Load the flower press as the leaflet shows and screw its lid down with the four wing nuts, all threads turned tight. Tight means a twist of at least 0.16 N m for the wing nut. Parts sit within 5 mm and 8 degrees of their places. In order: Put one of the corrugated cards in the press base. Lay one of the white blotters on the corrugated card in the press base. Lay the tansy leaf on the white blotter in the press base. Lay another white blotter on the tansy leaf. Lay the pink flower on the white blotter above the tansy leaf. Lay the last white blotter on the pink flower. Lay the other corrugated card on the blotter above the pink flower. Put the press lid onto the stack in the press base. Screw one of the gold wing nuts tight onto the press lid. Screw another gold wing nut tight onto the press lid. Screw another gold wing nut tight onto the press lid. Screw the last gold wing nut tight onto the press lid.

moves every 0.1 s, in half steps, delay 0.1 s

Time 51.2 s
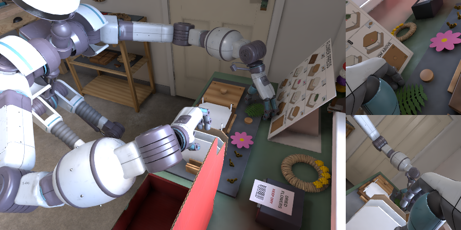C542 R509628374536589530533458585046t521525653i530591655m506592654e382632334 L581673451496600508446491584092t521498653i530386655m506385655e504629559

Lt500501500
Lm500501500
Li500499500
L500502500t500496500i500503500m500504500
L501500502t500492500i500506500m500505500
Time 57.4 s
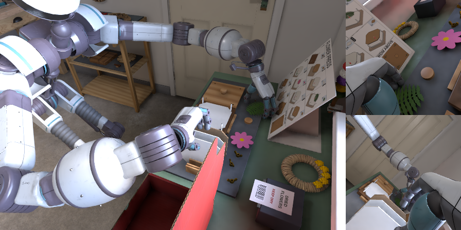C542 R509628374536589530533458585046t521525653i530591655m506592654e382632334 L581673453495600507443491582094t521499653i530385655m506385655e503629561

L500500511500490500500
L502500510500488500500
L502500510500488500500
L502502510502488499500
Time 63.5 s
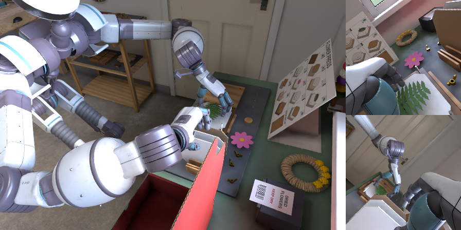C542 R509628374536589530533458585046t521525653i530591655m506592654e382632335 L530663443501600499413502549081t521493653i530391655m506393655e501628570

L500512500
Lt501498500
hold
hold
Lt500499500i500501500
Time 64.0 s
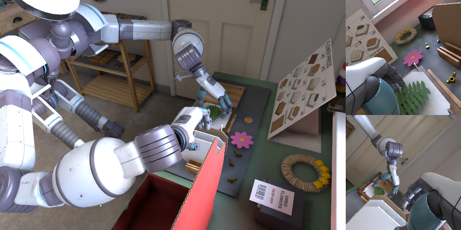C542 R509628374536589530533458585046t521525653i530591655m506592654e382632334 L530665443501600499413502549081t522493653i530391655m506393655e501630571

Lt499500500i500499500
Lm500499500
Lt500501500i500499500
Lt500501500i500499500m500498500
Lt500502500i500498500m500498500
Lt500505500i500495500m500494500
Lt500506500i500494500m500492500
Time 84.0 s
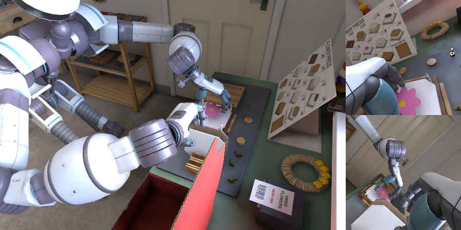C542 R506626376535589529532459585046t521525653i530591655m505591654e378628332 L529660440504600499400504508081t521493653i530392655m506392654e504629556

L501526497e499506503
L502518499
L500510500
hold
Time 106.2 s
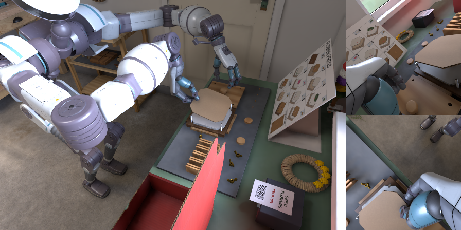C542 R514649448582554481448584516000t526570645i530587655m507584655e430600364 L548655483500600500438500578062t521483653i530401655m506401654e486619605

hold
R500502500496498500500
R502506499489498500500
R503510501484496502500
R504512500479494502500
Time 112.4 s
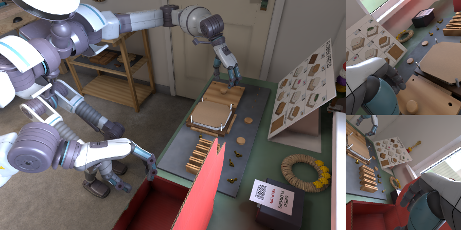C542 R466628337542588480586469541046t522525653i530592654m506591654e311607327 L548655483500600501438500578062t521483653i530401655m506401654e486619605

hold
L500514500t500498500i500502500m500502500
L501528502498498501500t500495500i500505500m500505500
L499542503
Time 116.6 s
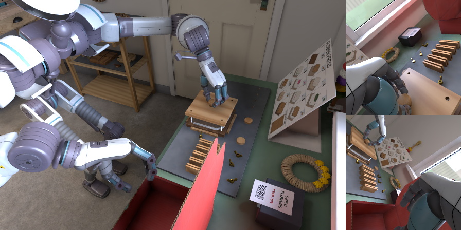C542 R466628338542588479586469541046t522525653i530592654m506591654e310607327 L529649442500600500437500578019t521461653i530418654m505425654e501622574

L499506503
L500506500
L500506500
L500506500
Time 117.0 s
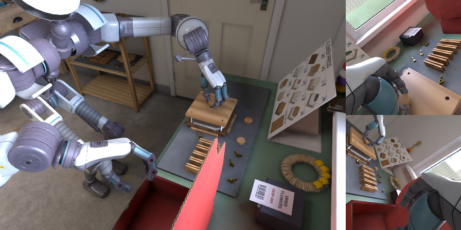C542 R466628338542588479586469541046t522525653i530592654m506591654e310607327 L529651442500600499436501577019t521461653i530418654m505425654e501623574

L500506500
L500506500
L500508500
L500510500
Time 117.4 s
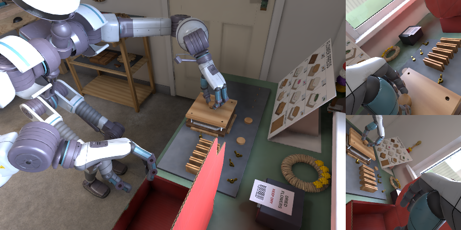C542 R466628338542588479586469541046t522525653i530592654m506591654e310607327 L529652442500600499436501577019t521461653i530418654m505425654e501623575

L500510500
L498512501
L498510501
L500510500
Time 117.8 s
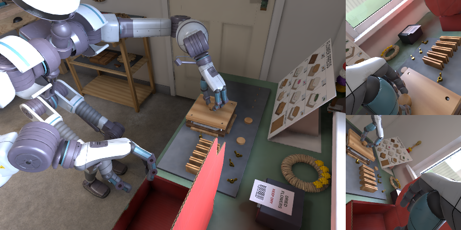C542 R466628338542588479586469541046t522525653i530592654m506591654e310607327 L529655442500600499436501577019t521461653i530419654m505425654e501625575

L500506500
L500506500
hold
L500502500
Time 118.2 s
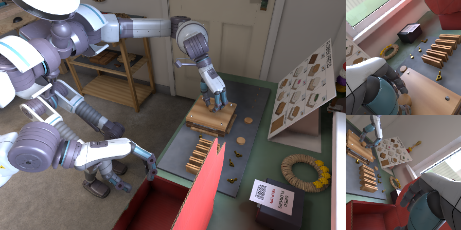C542 R466628338542588479586469541046t522525653i530592654m506591654e310607327 L529657442500600499436501577019t521461653i530419654m505425654e500626575

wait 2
Lt501481494i499513496m501506498
Lt500493498i500505499m500502499
Lt500501500i500499500m500499500
hold
L500502500t500501500i500499500m500499500
Lm500499500
Lt500503500i500497500m500497500
Lt500508500i500493500m500490500
Lt500513500i499488500m501487500
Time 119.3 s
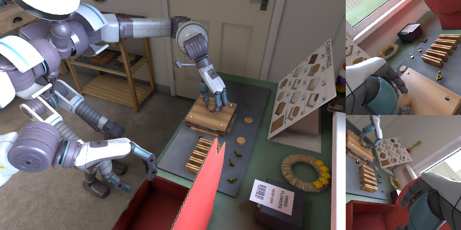C542 R465628338542588479586469541046t522525653i530592654m506591654e310607327 L529657442500600499436501577025t521464653i530416654m505422654e500626575

Li499489500m501486500
Li500494500m501492500
Li500499500
Li500502500
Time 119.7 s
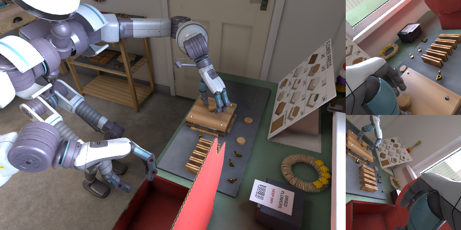C542 R465628338542588479586469541046t522525653i530592654m506591654e310607327 L529657442500600499436501577051t521476653i530404654m506407654e500626575

Li500503500
L500496500
L500478500
L500458500
L499446498e507474491
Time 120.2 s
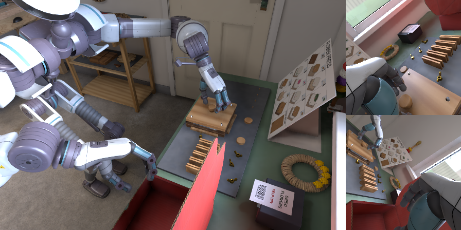C542 R466628338542588479586469541046t522525653i530592654m506591654e310607327 L529654442501600499436501577050t521477653i530406654m506407654e500625575

L497448499e507472491
L500464500e505480496
hold
hold
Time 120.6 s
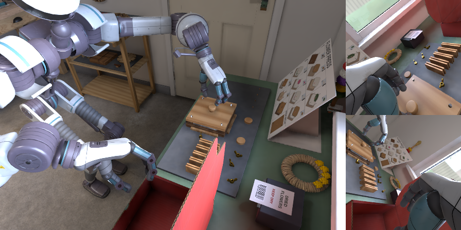C542 R465628338542588479586469541046t522525653i530592654m506591654e310607327 L529646442500600499436501577050t521477653i530406654m506407654e502621574

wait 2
Lt500501501i499499501m500501500
Lt500509502i498490502m500511496
Lt500521502i495481502m501530476
Lt500530499i493471498m502537451
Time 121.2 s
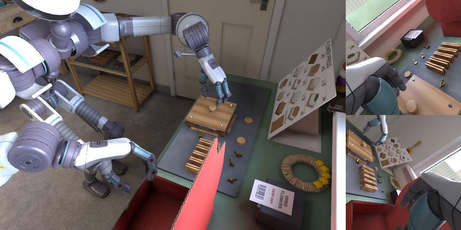C542 R465628338542588479586469541046t522525653i530592654m506591654e310607327 L529646442500600499436501577055t521482654i529401656m506413652e502621574

Lt501524498i494474496m502526451
Lt500518497
Lm501501485
Lm501501493
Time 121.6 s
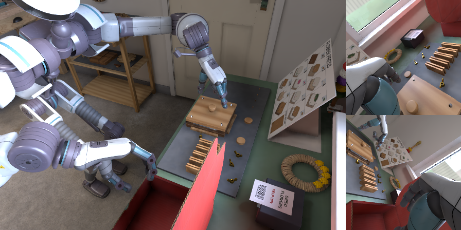C542 R465628338542588479586469541046t522525653i530592654m506591654e311607327 L529646442500600499436501577083t521512653i522372653m508445600e502621574

Lm500500495
hold
Lm500500499
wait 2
L501500491t500493502i499509502
L502500482500502500500t500490502i499513502
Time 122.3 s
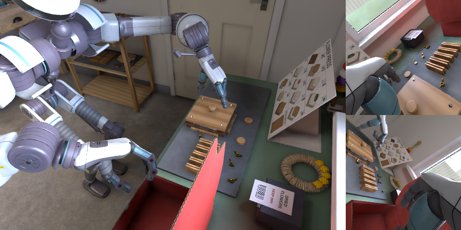C542 R465628338542588479586469541046t522525653i530592654m506591654e310607327 L529646442500600499436501577085t521514652i522371653m509446593e502621574

L503500469500504500500t500487501i499515501
L506500459500506500500t500488500i500512500
L506500444500510500500t500491499i500510500
L510500436500512500500t500491500i500510500
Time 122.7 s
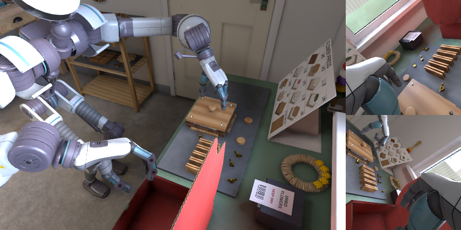C542 R465628338542588479586469541046t522525653i530592654m506591654e311607327 L530646437500600499438501578064t521500654i521387654m509446593e503621569

L510500425499514498500t500490500i500511500e514498435
L511500423499514498500t500489500i500511500e512496431
L510500421497514499500t500489500i501511500e510496432
L508500422498514501500t500490500i501511500
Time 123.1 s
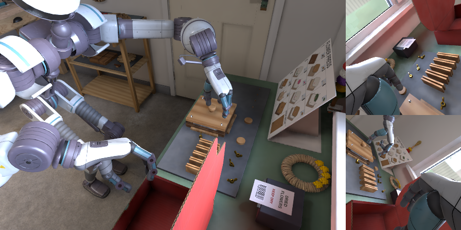C542 R466628338542588479586469541046t522525653i530592654m506591654e311607327 L532646423500600499445501584046t521489653i521400654m509446593e506621555

L511500423497516499500t500490500i501512500
L510500421497516499500t500490500i501510500
L511502423499516498500t500490500i500504500
L510502421499514498500t500491500i500503500
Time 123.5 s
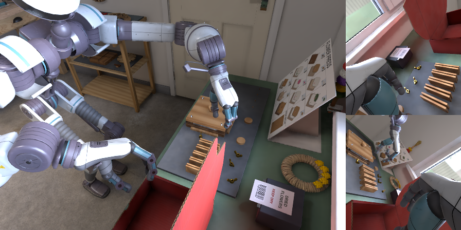C542 R465628338542588479586469541046t522525653i530592654m506591654e311607327 L534646407500600498455502589027t521477653i522414655m509446593e507621540

L510506421497514499500t501496499i501507499m500500499
L508510422497514499500t500501500i500501500m500499500e494498429
L510516425499512498500t500499500
L510520425499512498500t500495499i500503499m500500499
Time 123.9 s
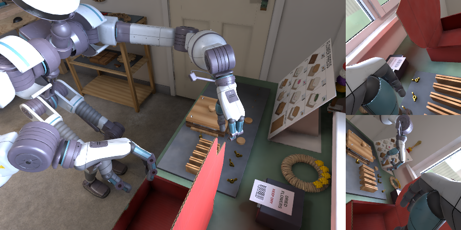C542 R465628338542588479586469541046t522525653i530592654m506591654e311607327 L536647391500600498464502593017t522470653i523419654m509446593e506621525

L511526427497510499500t501485497i502514497m500500496
L509530428497508499500t500499500i500499500m500501500
L508534433497506499500t500497500i500501500m500501500
L507536440499506498500t499506502i498491502m500500502
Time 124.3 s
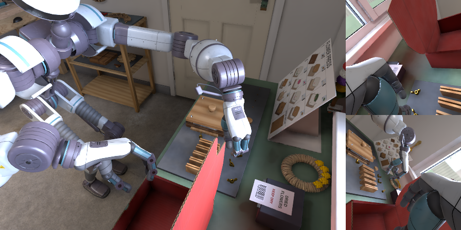C542 R465628338542588479586469541046t522525653i530592654m506591654e311607327 L538652376500600497471502596005t522461651i524426653m509446590e504622509

L507532450499504498500i499495501m500500501
L505528462
L504522473499502498500t500502500e490500474
L504516481
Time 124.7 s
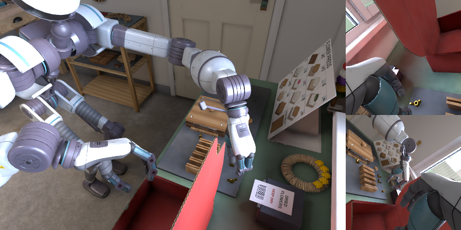C542 R465628337542588479586469541046t522525653i530592654m506591654e311607327 L540658365500600498474502597015t521466653i523417655m509446593e500623498

L502506489
hold
hold
hold
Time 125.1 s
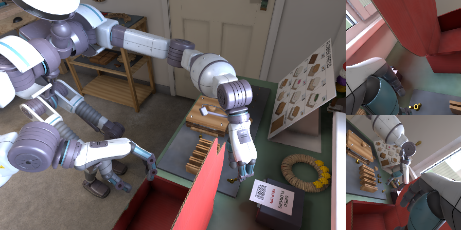C542 R465628338542588479586469541046t522525653i530592654m506591654e310607327 L540660363500600497475503597016t521467653i523417655m509446593e499623495

Lt500496500i500503500
Lt500495500i500504500
Lt500495500i500504500
Lt500499500i500502500
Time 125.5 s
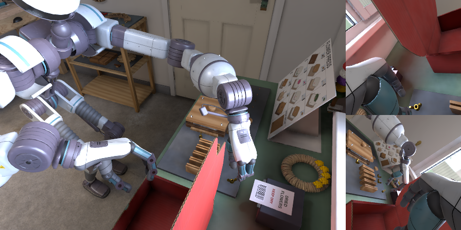C542 R465628338542588479586469541046t522525653i530592654m506591654e310607327 L540660363500600497475503597012t521465653i523419655m509446593e499623495

Lt501497499i501504499m500500499
Lt500500501i500501500m500499500
Lt500499500i500502500
Lt501494499i501506499m500500498
Lt500499500i500500501m500500501
Lt500497499i500502499m500501500
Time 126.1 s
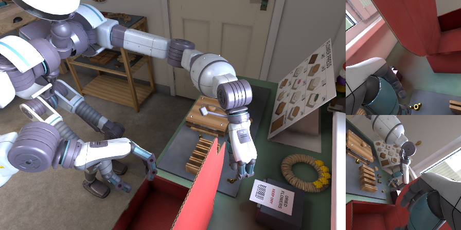C542 R465628338542588479586469541046t522525653i530592654m506591654e310607327 L540660363500600497475503597004t522459653i524425654m509445592e499623495

L502510499500502500500t499502501i499498501m500500502
L503528501500504500500i500499500
L503542501500506500500
L503544501
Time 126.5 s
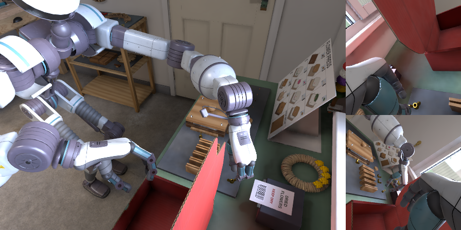C542 R465628338542588479586469541046t522525653i530592654m506591654e310607327 L540664363500600497477503597006t521460653i524423655m509446593e499624495

L502536499
L500528500
L500516500
L500506500
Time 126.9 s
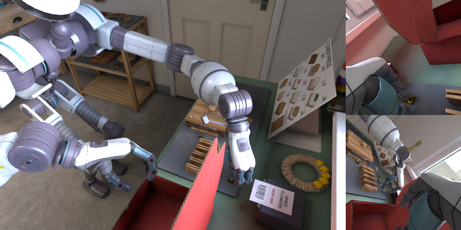C542 R465628338542588479586469541046t522525653i530592654m506591654e310607327 L541671363500600497478503598006t521461654i524423655m509446593e498629495

hold
hold
L500504500
L500506500
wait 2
L500502500t500496500i500503500
L500500500t500494500i500504500
Li500505500
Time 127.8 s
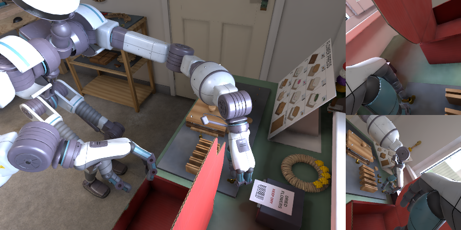C542 R465628338542588479586469541046t522525653i530592654m506591654e310607327 L541671363500600497478503598005t521460654i524424655m509446593e498629495

Lt500493499i500505500
Lt500494500i500505500
Li500505500
L500498500t500496500i500505500
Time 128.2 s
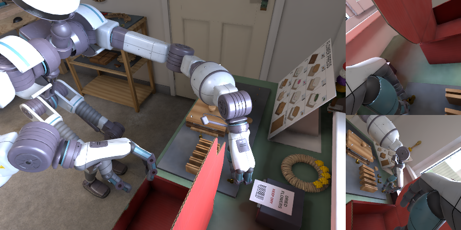C542 R465628338542588479586469541046t522525653i530592654m506591654e310607327 L541671363500600497478503597000t521452654i524430655m509446593e498629495

Lt500497499i500503499m500500499
Lt501491497i501509497m500500497
Lt502485494i503514494m500501496
Lt502484494i503516494m500501496
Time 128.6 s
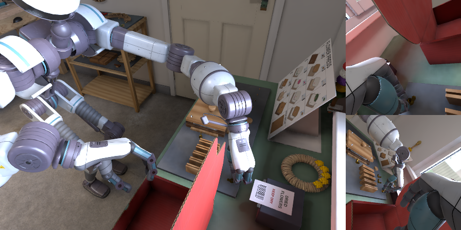C542 R465628338542588479586469541046t522525653i530592654m506591654e310607327 L541671363500600497478503597000t521451653i525432655m509446592e498629495

L500496500t502484494i503517494m500500496
L500480500i502516494m500500496
L501458502m500500496e507474502
L502426512500496500500m500500496e513458512
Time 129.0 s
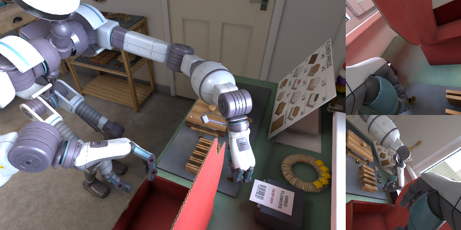C542 R466628338542588479586469541046t522525653i530592654m506591654e310607327 L541669363500600497478503597000t521450653i525432655m509446586e498629495

L503408531500490500500e519456533
L508426572500476500500m500500496e529472577
L515466612500462500500e534494617
L523494637498454501500m500500497e532506644
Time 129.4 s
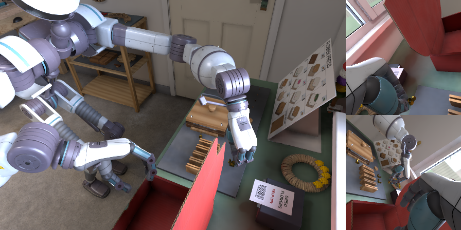C542 R465628337542588479585469541046t522525653i530592654m506591654e310607327 L542654372501600497467503594000t521450653i525433655m509446582e502621502

L522502640498454501500m500499498
L519502638500454500500
L516502635500454500500
L518502637500454500500e500500616
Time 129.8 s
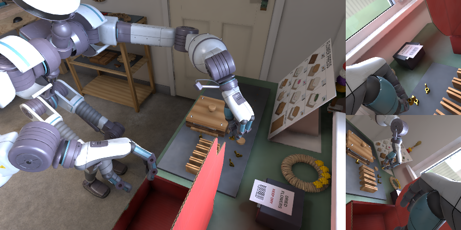C542 R466628338542588479585469542046t522525653i530592654m506591654e310607327 L546653400503600496439505579000t521450653i525433655m509445580e507623530

L519504638501454502500e496496611
L520502640501454502500e490496607
L518504637501454502500e486500602
L519502632502456499500e484496592
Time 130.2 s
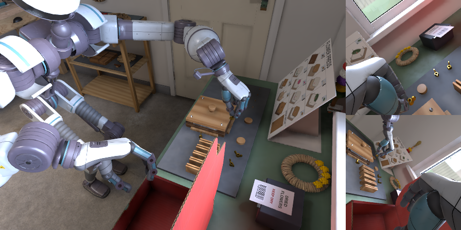C542 R466628338542588479585469542046t522525653i530592654m506591654e310607327 L549653428504600496417506555000t521450653i525433655m509445580e506623554

L517504622503460501500e482498582
L513506596503468501500e484498560
L510508565503478501500e489498538
L505508530503488501500
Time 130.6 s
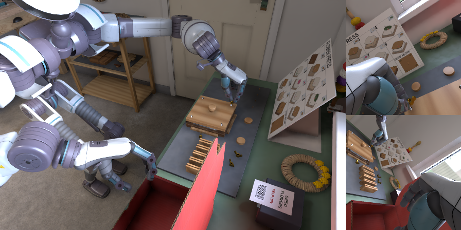C542 R465627338542588479585469542046t522525653i530592654m506591654e310607327 L552654450506600496406506533000t521450653i525433655m509445580e502623571

L504504509
hold
hold
hold
L499504498500502500500t504484495m500499499
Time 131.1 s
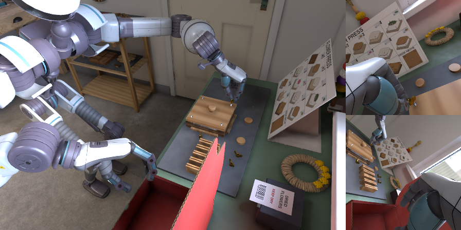C542 R465628338542588479586469541046t522525653i530592654m506591654e310607327 L553654452505600497405506529000t521450653i525433655m509445580e501623573

L499508496
L499512496500502500500
L499510498
L500508500
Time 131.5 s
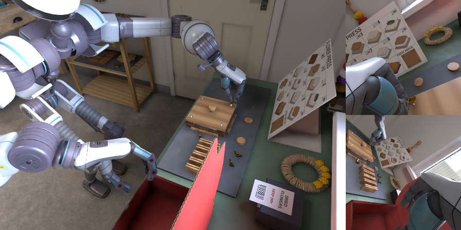C542 R465628338542588479586469541046t522525653i530592654m506591654e310607327 L553656452505600497405506531000t521450653i525433655m509444579e501624573

L500508500
L500508500
L500508500500502500500
L502504499499516498500
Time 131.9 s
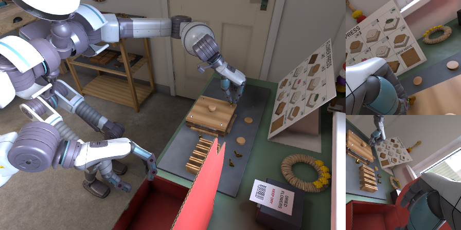C542 R465628338542588479586469541046t522525653i530592654m506591654e310607327 L552657452505600497405506531000t521450653i525433655m509444579e501624573

L504506499500530500500
L505504496500538500500
L505504496498540501500e492494524
L505504496498542501500
